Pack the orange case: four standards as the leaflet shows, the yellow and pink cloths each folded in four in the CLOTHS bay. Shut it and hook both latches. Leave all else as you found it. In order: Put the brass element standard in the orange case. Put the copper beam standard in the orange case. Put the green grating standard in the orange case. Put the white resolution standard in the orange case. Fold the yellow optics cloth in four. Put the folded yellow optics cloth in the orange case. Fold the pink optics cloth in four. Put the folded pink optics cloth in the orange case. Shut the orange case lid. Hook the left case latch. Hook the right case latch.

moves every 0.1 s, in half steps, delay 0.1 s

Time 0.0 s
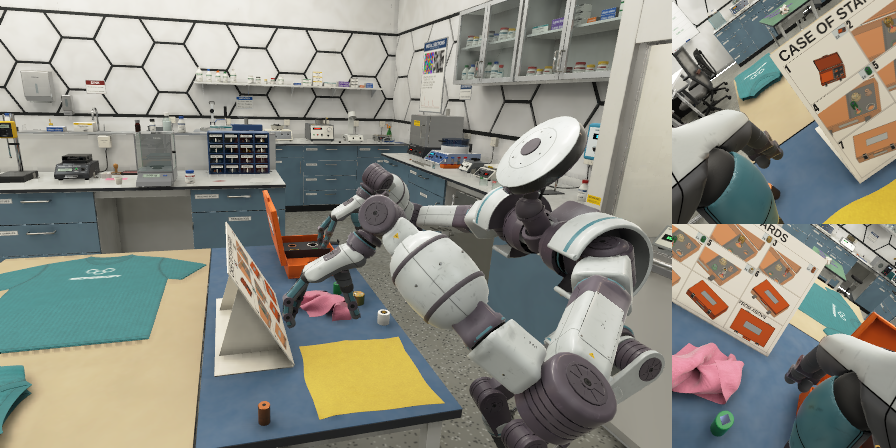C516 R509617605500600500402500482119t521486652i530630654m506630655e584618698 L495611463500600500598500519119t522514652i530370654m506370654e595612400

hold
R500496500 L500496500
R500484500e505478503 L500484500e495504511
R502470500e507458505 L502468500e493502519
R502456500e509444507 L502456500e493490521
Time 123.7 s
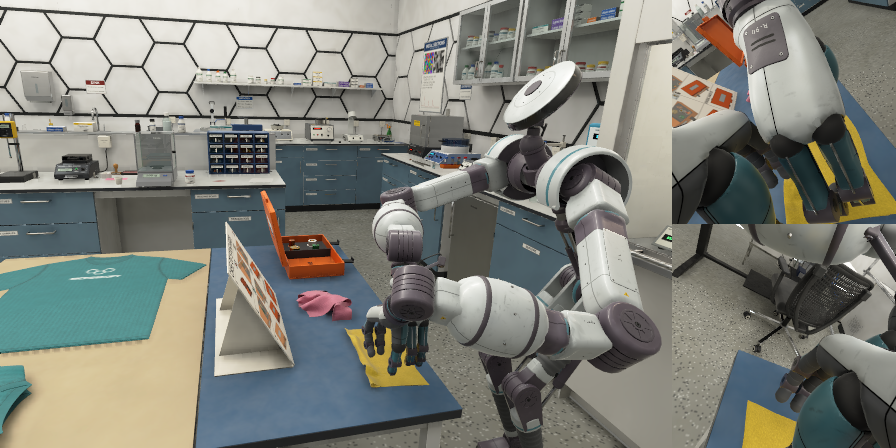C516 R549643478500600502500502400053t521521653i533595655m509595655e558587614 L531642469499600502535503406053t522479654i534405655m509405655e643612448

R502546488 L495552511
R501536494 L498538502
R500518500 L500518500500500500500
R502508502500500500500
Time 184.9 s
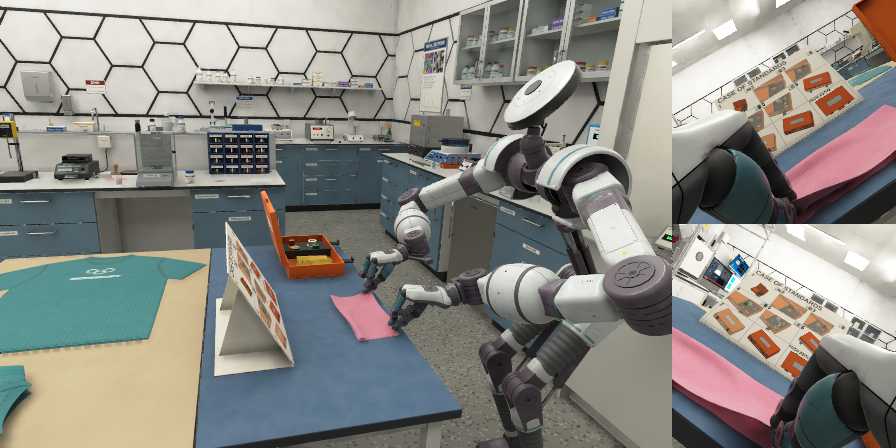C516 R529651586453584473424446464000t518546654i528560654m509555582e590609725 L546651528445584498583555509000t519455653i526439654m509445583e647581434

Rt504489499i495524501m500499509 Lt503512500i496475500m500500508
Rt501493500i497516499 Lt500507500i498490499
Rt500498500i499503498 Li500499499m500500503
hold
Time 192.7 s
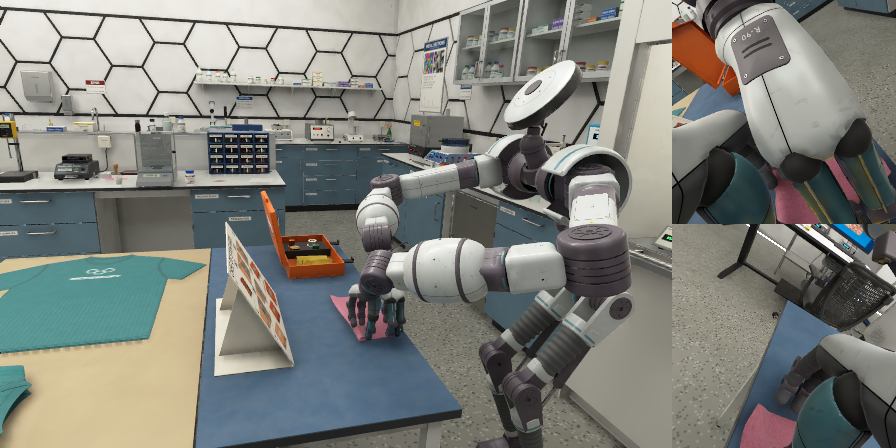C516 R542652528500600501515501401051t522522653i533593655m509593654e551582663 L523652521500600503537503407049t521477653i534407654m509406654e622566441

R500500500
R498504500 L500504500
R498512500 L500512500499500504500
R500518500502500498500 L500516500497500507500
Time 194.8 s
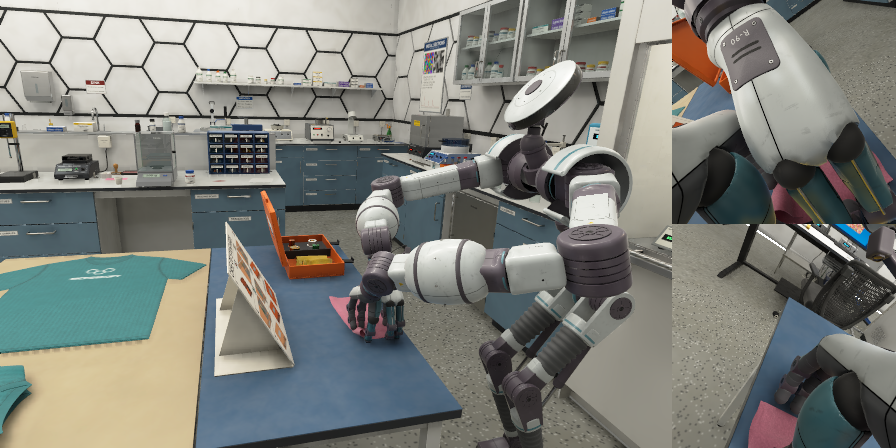C516 R542654528501600502515501401049t521523653i534593655m509593655e551584662 L523654522497600500537501407049t521477653i534407654m509407654e622567441

L500508500500500498500
Ri500499500
Lt501503500
Rm501501501
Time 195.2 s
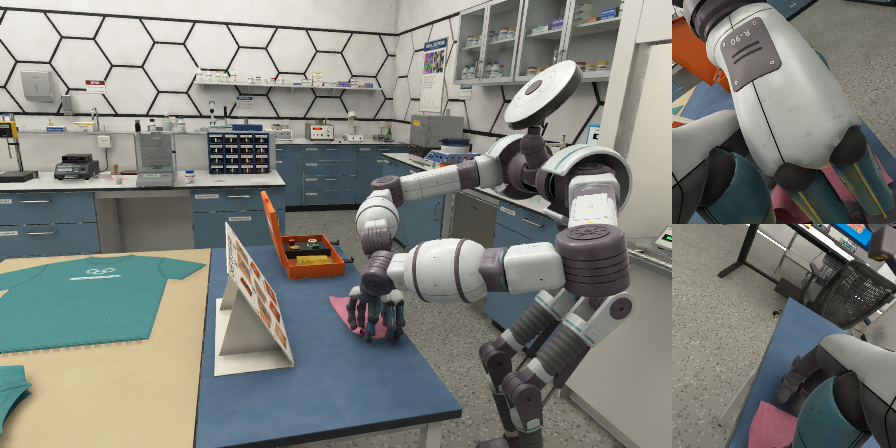C516 R542654528501600502515502401050t521523653i534594655m509593654e551584662 L523654522498600499537500407050t521477653i534407654m509407654e622567441

Rt500500499i499499500
hold
Rm500502501 Lt501502501
R500508502500500500500t500500501
hold
Rt500500501 L500508498
Rm500502500
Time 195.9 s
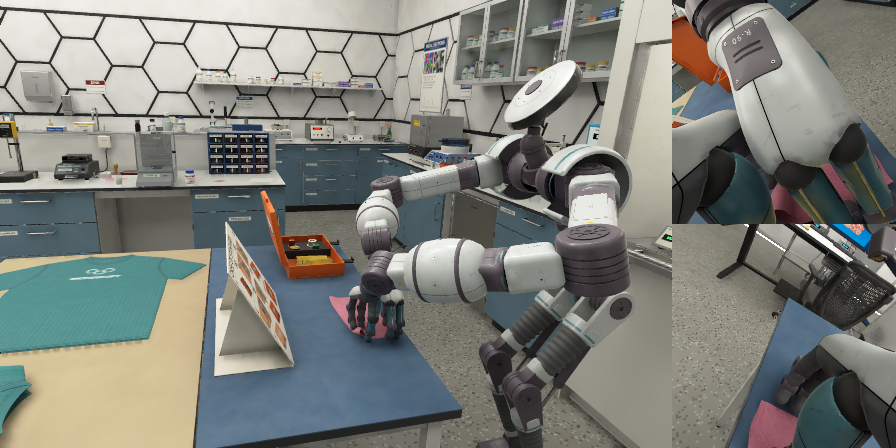C516 R542654528501600501515501401049t521524653i533593655m509593655e552584663 L523654522498600499536500407050t521477653i534407654m509407654e622567441

Rt501498500
R500508500 L500508498500500500500
Ri501500500
Rt501498500 Lt501503500
L500508498
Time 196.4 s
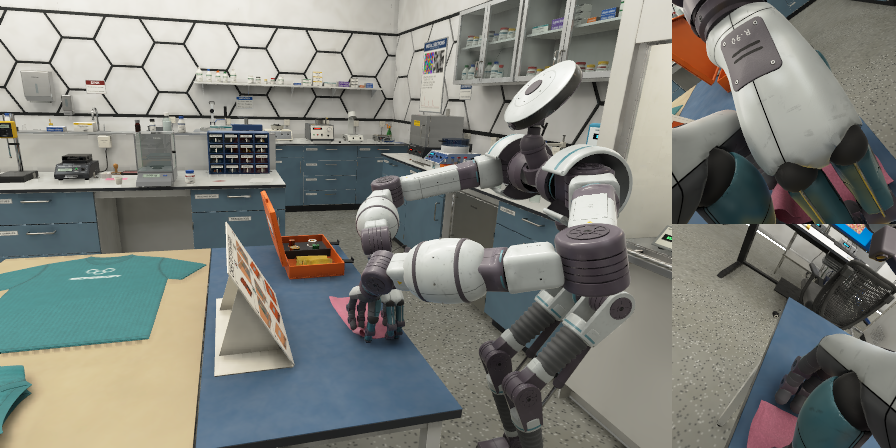C516 R542654528501600501515501401049t521524653i533593655m509594654e551584663 L523654522498600499536500407050t521477654i534407654m509407654e622567441

Rt501497500
Ri500501500
hold
R502504500m500501501 L500506498
R500502500498500498500 L500504498500500498500
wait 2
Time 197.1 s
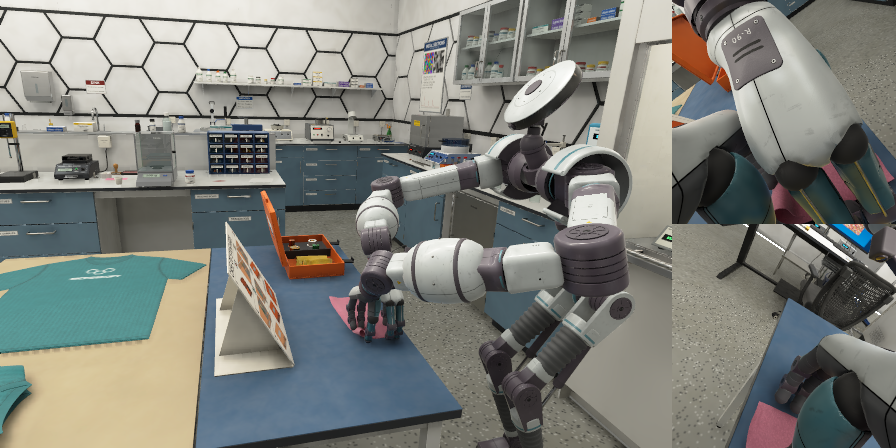C516 R542654528501600500515500401052t522521653i534593655m509594655e552584663 L523654522498600498536499407051t522479653i534407654m509407654e621567442

Rt500500501
Rt500501501 Lt500501500
Ri500499500m500499500 Lt501500500m501501500
R501504504t500504499i500496500m500495499 L498504502t500496500i500503500m500504500
R499504510t500506499i500495500m500494499 L497504508t500495500i500504500m500505500
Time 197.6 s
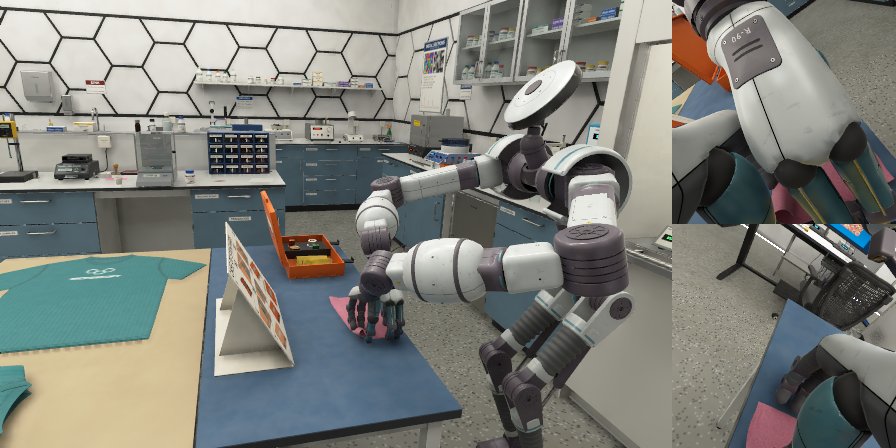C516 R542654528501600501515500401051t522522654i534593655m509594655e552584663 L523654522498600499536499407051t522478653i534407654m509407654e621567442

R498504514i500495500m500494500 L496504513i500504500m500505500
R498504514t500504500i500495500m500495500 L494504515t500494500i500504500m500505500
R498504512t500503500i500495500m500495500 L494504513i500504500m500505500
R497504510i500495500m500494500 L495504511t500494499i500504500m500505500
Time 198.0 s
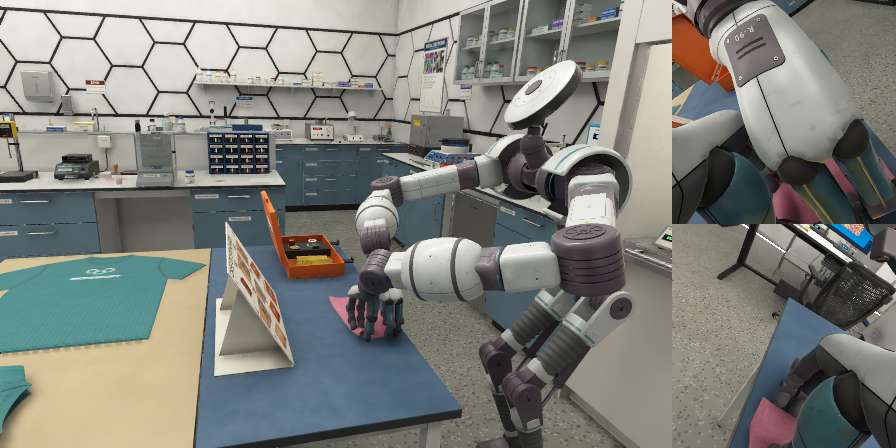C516 R542654530501600500515500401037t521529653i534586655m509586655e552585666 L522654524498600498536499407042t522476654i534413654m509414654e620567443

Rt500502501i500495500m500495500 L497504508t500494499i500504500m500505500
R499504506t500502501i500495500m500495500 L497504508t500494499i500503500m500505500
R499506508t500503501i500495500m500495500 L497504507t500496500i500503501m500505500
R499506508t500504500i500495500m500495500 L497504507t500496500i500503501m500505500
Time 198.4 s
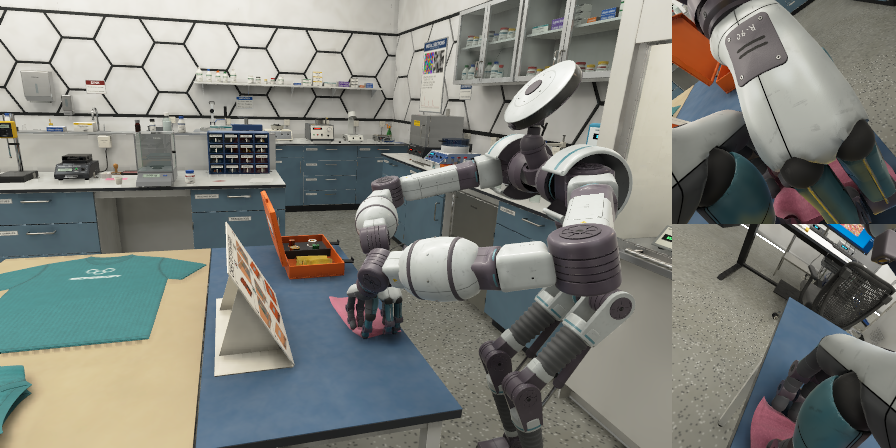C516 R542654531501600500515500401028t522532653i534581655m509581655e552585667 L521654525498600498536499407032t522471653i533418654m509419654e619567443

R499504508t500504500i500495500m500495500 L497504507i500503500m500505500
R497504507t500504500i500495500m500495500 L497504507t500496500i500504500m500505500
R497504507t500504500i500495500m500494500 L497504507t500495500i501504500m500505500
R499504506t500504500i500494500m500494500 L497504507m500505500
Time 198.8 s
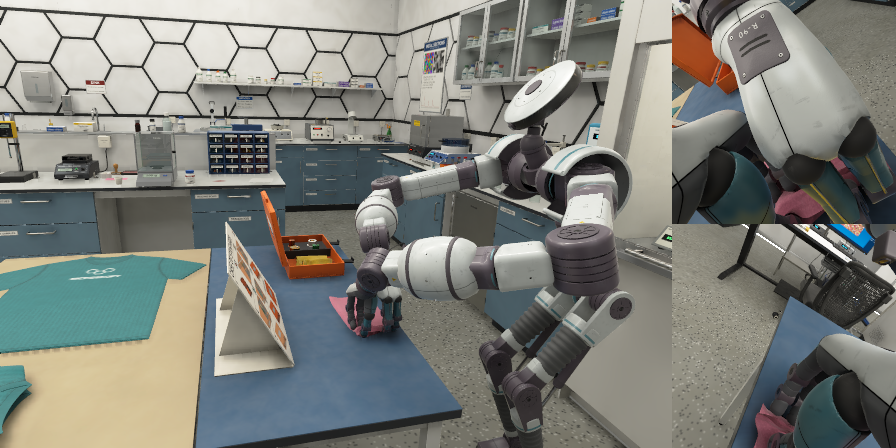C516 R541654533501600500515500401015t522539653i534574655m509574655e552585668 L521654527498600498536499407023t522468653i533424654m509426654e618567444

R499506508t500504500i500494500m500494499 L497504507t499493500i500504500m500505500
R499506508t500504500i500494500m500499499 L497504507i500504500m500505500
R499504508t500504500i500494500 L497504508t499492499i500504500m500505500
R499504508t500504500i500493499 L495504509t500491499i500504500m500505500
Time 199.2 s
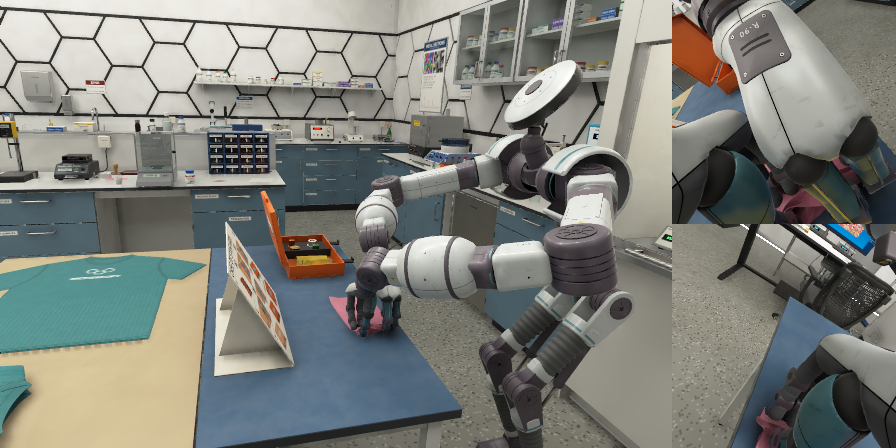C516 R541654534501600500515500401007t522543653i534568655m509572655e553585669 L521654527499600498537499407015t522466654i534428654m509432655e617567444

R497504508t500504500i499493499 L495504509i500504500m500506499
R497504508t500505500i499496499 L497504507t500492499i500504500m500505499
Rt500505500i499499499 L497502505t500493499i500505500
Rt500506499 Lt500497499i500505500m500503500
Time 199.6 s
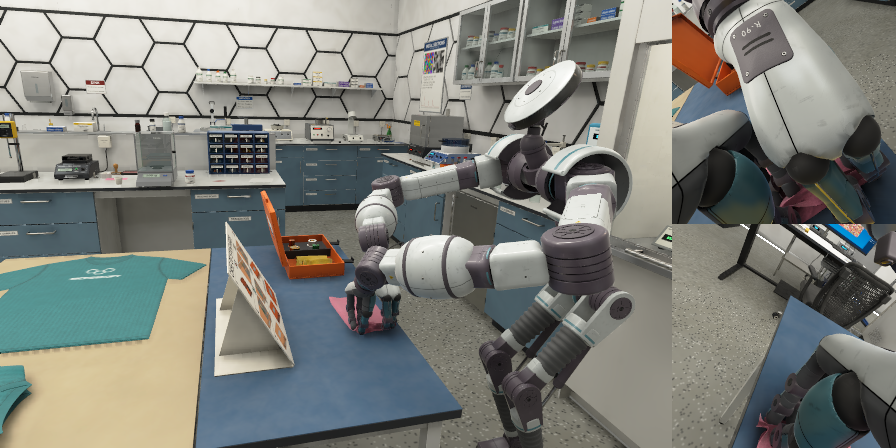C516 R541653535501600500515500401001t521546654i534564655m509572654e553585671 L520654529498600498536499407006t522461654i534433655m509437655e616567445

Rt500506499 Li500505500
Rt501504499i499497499m500499500 Lt500492498i499502499m500502499
Rt502510497i498493498m500496499 Lt501485496i498505497m499505497
Rt502516494i497490496m499493497 Lt502478494i497507496m499508495
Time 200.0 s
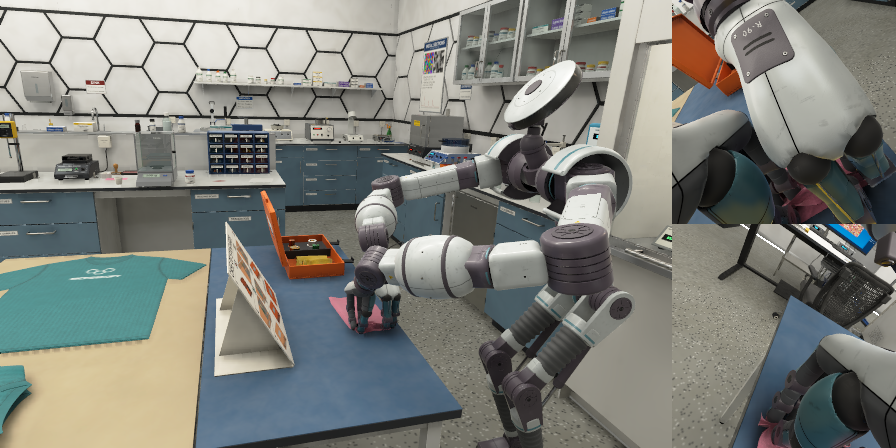C516 R541653536501600500515500401000t521549654i534566655m509572654e553585671 L520654529498600498536499407002t521460653i534437655m509439655e616567445

Rt503519493i497488496m499492497
Rm499493497
Lt502480494i498509497m498508496
hold
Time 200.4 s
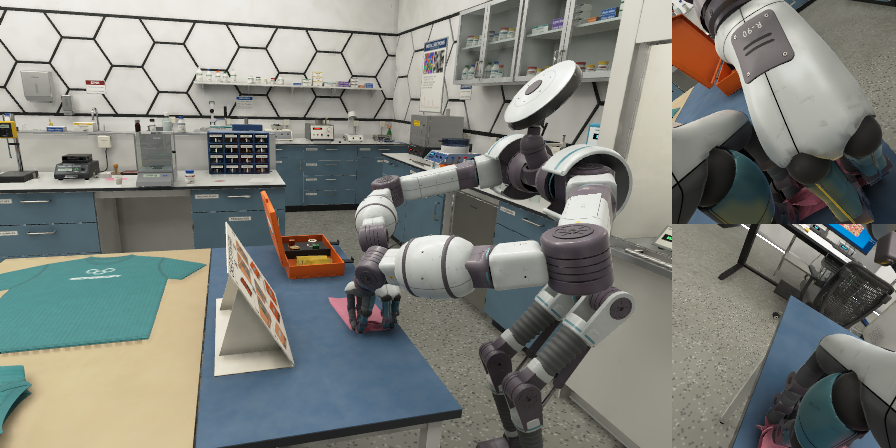C516 R541654536502600500515500401000t520550653i534565655m509570654e553585671 L520654529498600499536499407000t521457653i534436654m510439654e616567445

R498500502 L500500500
R498488502 L500488500m498509496
R496472503500500502500 L500472502502500500500t502480493
R495448505 L499448506504498499500
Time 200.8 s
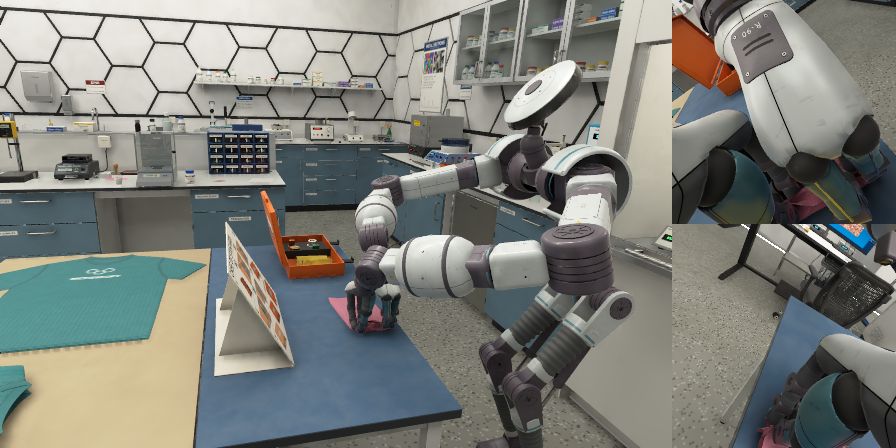C516 R541653536502600500515500401000t520551653i534564655m509569654e553585671 L520653529498600499536499407000t521456653i534436655m510439655e617567444

R495430509 L499430510504498497500t502482494i498508497
R492410517498502500500e493450523 L499410518502500498500e494464499
R491400525498504500500e494442529 L496400527502502498500e488458504
R488392532500504500500e497440533 L491392536502504498500e481458509
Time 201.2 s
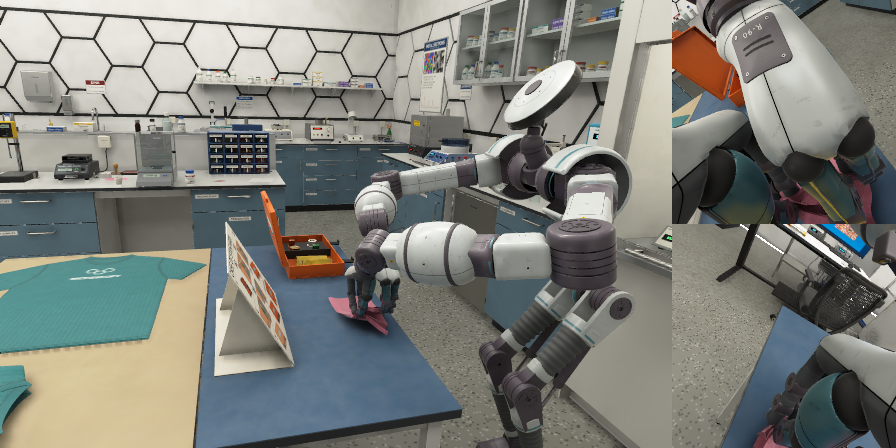C516 R540640538501600500514500401000t520551653i534564655m509569654e552578674 L520640531499600501537501407000t522454653i534438654m510438655e617563443

R489396536500504500500e499444533 L489396540e476464514
R489400536500504500500e501446534 L488398542500504500500e472464516
R487402538500504500500e503448534 L488400540500506500500e472462518
R487400538502504498500e504448532 L488398542e469460523
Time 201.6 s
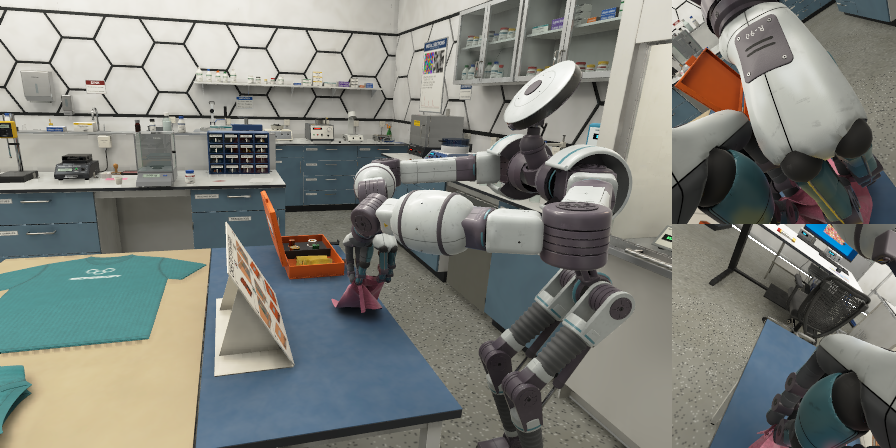C516 R537618545500600499511499401000t520551653i534564655m509569654e551566681 L517618539500600501535501406000t522454653i534438654m510438655e613555446

R484402545502504498500e507450533 L484402547500504500500e464462529
R481408553500504500500e512456539 L480410555500504500500e456462534
R473420564500504500500e515464546 L473422566500504498500e448464546
R462438576e519474552 L463436580e437468555
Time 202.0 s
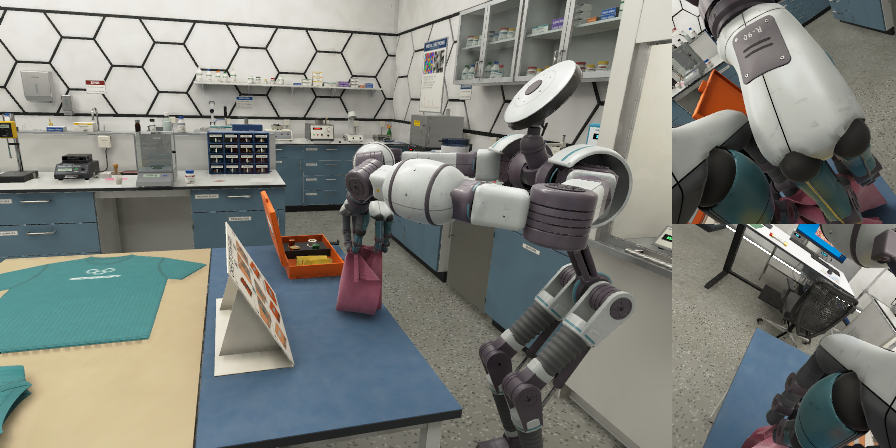C516 R533596555500600499508499400000t520551653i534564655m509569654e553554692 L513596550500600501532501405000t522454653i534438654m510438655e603545453

R454456585e522486555 L456456589500502500500e432476564
R448476592e524498557 L449476594e433482570
R447492594e526506555 L447492596e432490574
R447498594e526506553 L447498596e437492580
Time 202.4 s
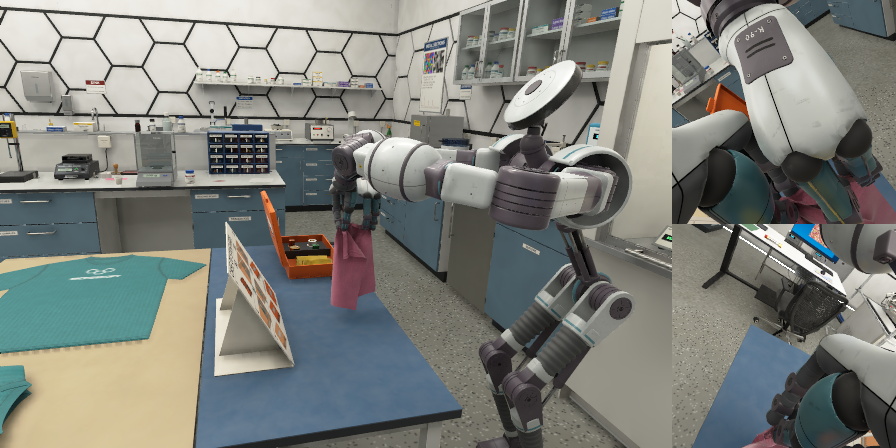C516 R524588572500600499507499400000t520551653i534564655m509569654e558553703 L504588568500600501531501405000t522454653i534438654m510438655e588541467

R446502592e525508547 L447502596e437496582
R448504592e524508543 L447504596e439498585
R450502588e521506537 L449504596500498502500e448496586
R453502583e521504531 L452504588e451498582
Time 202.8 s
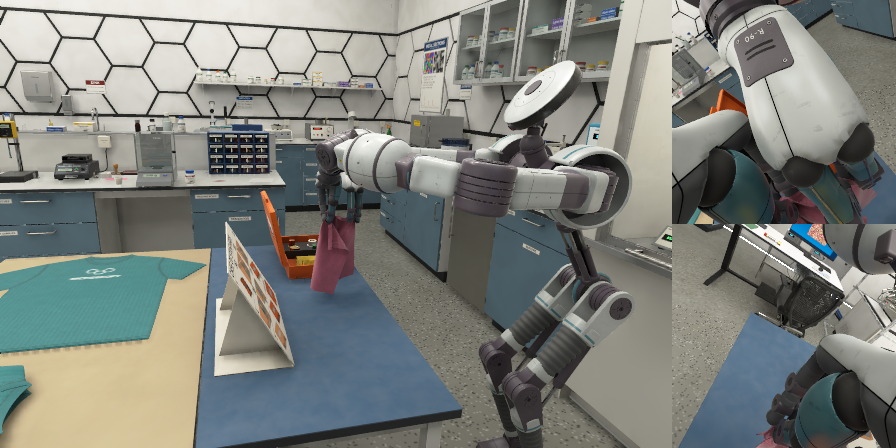C516 R513589591500600499507499400000t520551653i534564655m509569654e563555713 L492588587501600501531501405000t522454653i534438654m510438655e576540485

R460502572502498500500e516504524 L458504577e460500574
R467502555e513502520 L466502559e472502561
R477502538 L477502540e482498541
R488500518 L488500518e491502520
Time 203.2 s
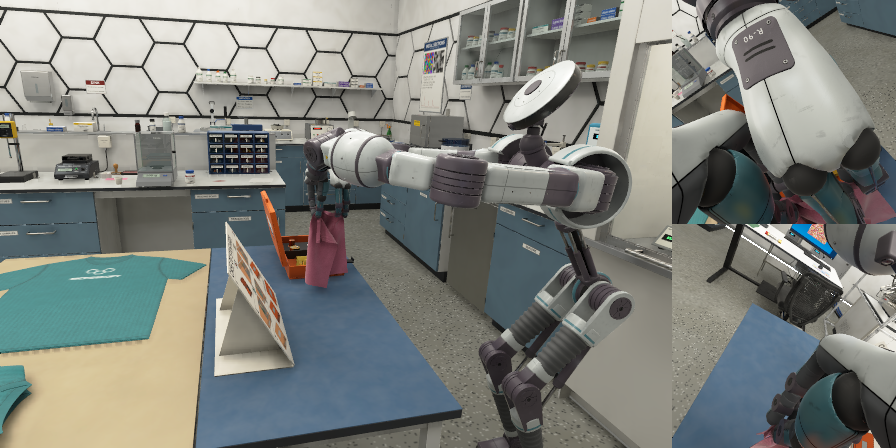C516 R505589605500600499508499400000t520551653i534564655m509569654e566556717 L484589602501600501531501405000t522454653i534438654m510438655e569540498

Le497504505
hold
L500496498
hold
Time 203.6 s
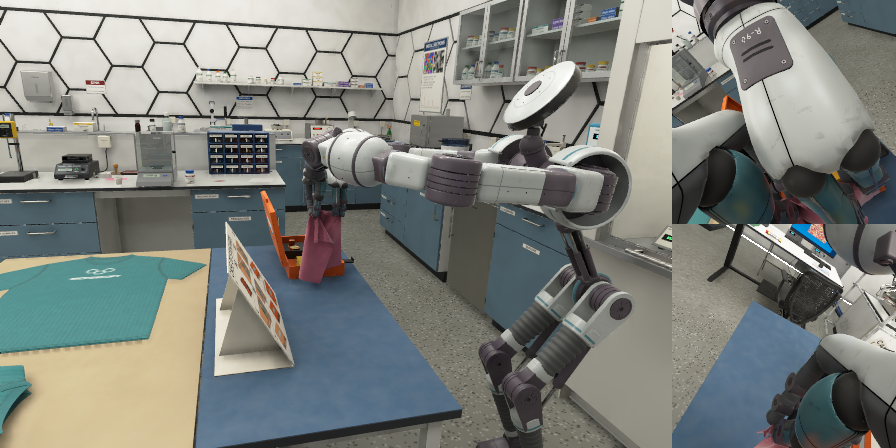C516 R504589606500600500508500400000t520551653i534564655m509569654e566556717 L483589603500600501531501405000t522454653i534438654m510438655e568540498

hold
R500502502 L500502502
R500502502 L500502502
hold
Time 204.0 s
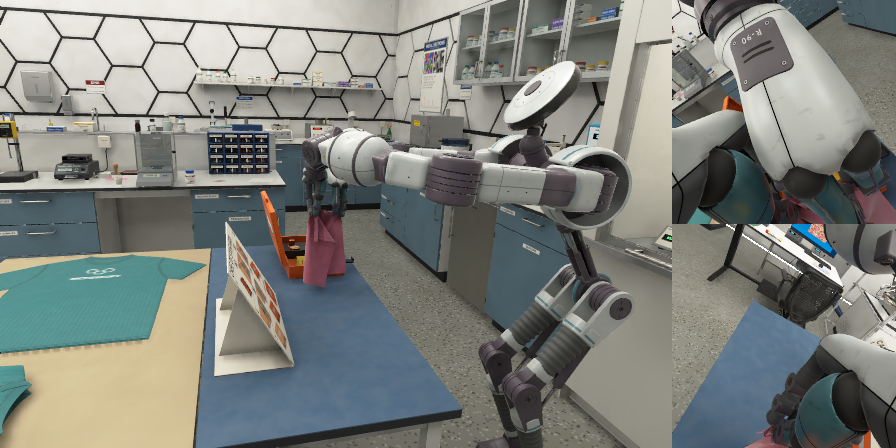C516 R504589606500600500508500400000t520551653i534564655m509569654e566556717 L483589603500600501531501405000t522454653i534438654m510438655e568540498

hold
hold
hold
hold
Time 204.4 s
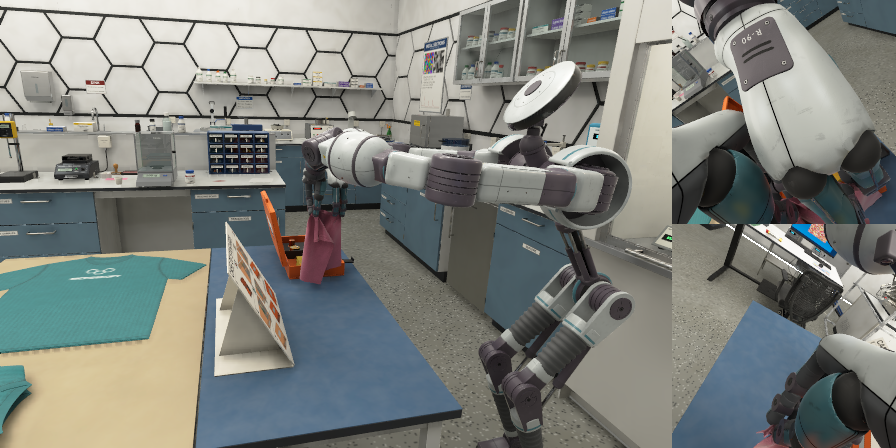C516 R504589606500600500508500400000t520551653i534564655m509569654e566556717 L483589603500600501531501405000t522454653i534438654m510438655e568540498

hold
hold
hold
hold
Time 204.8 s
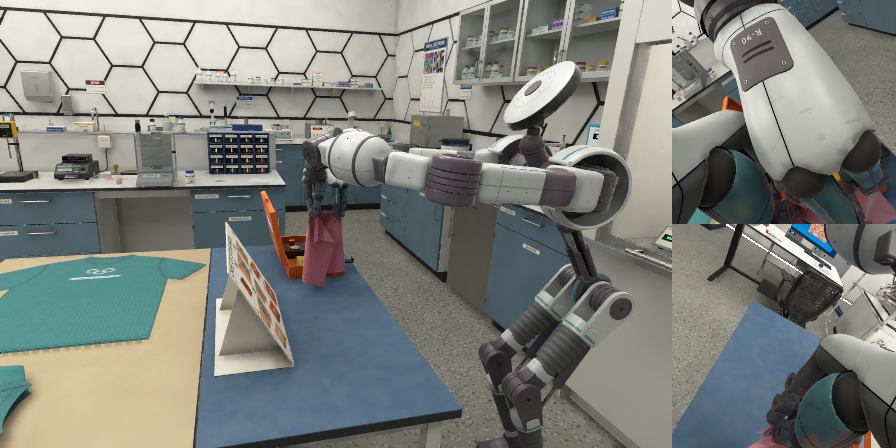C516 R504589606500600500508500400000t520551653i534564655m509569654e566556717 L483589603500600501531501405000t522454653i534438654m510438655e568540498

hold
hold
hold
hold
